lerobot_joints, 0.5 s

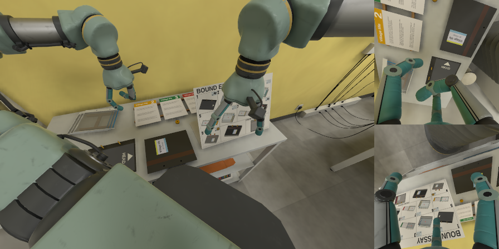R joints 122 5 -96 100 -90 99 151, 379 61 1066, 0 0 -100, 0 100 0, 142, tips 0 -82 147, 71 41 147, -71 41 147. L joints 9 112 0 125 -99 101 -87, 309 433 1023, 2 -1 -100, 4 -100 1, 55, tips 0 -28 102, 34 -20 147, -34 -20 147. Torso joints 311. Base. Head 31 49. Camera 91 43 1343, 56 33 -76, 51 -86 0
{"right_j1.pos": 121.6, "right_j2.pos": 5.0, "right_j3.pos": -95.9, "right_j4.pos": 99.8, "right_j5.pos": -89.8, "right_j6.pos": 99.2, "right_j7.pos": 150.6, "right_grip.pos": 100, "right_thumb_x.pos": 0.0, "right_thumb_y.pos": -81.8, "right_thumb_z.pos": 146.7, "right_index_x.pos": 70.7, "right_index_y.pos": 40.8, "right_index_z.pos": 146.7, "right_middle_x.pos": -70.7, "right_middle_y.pos": 40.8, "right_middle_z.pos": 146.7, "left_j1.pos": 8.7, "left_j2.pos": 111.6, "left_j3.pos": -0.1, "left_j4.pos": 124.6, "left_j5.pos": -98.9, "left_j6.pos": 100.9, "left_j7.pos": -86.7, "left_grip.pos": 39, "left_thumb_x.pos": 0.0, "left_thumb_y.pos": -27.9, "left_thumb_z.pos": 101.5, "left_index_x.pos": 34.3, "left_index_y.pos": -19.5, "left_index_z.pos": 146.7, "left_middle_x.pos": -34.3, "left_middle_y.pos": -19.5, "left_middle_z.pos": 146.7, "t1.pos": 311.2, "forward.pos": 0.0, "left.pos": 0.0, "turn_left.pos": 0.0, "pan.pos": 30.8, "tilt.pos": 49.0}

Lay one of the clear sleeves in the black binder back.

{"right_j1.pos": 121.5, "right_j2.pos": 5.0, "right_j3.pos": -96.0, "right_j4.pos": 99.8, "right_j5.pos": -89.8, "right_j6.pos": 99.1, "right_j7.pos": 150.7, "right_grip.pos": 100, "right_thumb_x.pos": 0.0, "right_thumb_y.pos": -81.8, "right_thumb_z.pos": 146.7, "right_index_x.pos": 70.7, "right_index_y.pos": 40.8, "right_index_z.pos": 146.8, "right_middle_x.pos": -70.7, "right_middle_y.pos": 40.8, "right_middle_z.pos": 146.8, "left_j1.pos": 23.7, "left_j2.pos": 108.7, "left_j3.pos": -19.7, "left_j4.pos": 109.9, "left_j5.pos": -104.6, "left_j6.pos": 98.4, "left_j7.pos": -93.4, "left_grip.pos": 39, "left_thumb_x.pos": 0.0, "left_thumb_y.pos": -27.9, "left_thumb_z.pos": 102.1, "left_index_x.pos": 34.2, "left_index_y.pos": -19.2, "left_index_z.pos": 146.8, "left_middle_x.pos": -34.7, "left_middle_y.pos": -20.1, "left_middle_z.pos": 147.4, "t1.pos": 311.9, "forward.pos": 0.1, "left.pos": -0.1, "turn_left.pos": 0.0, "pan.pos": 30.8, "tilt.pos": 49.0}
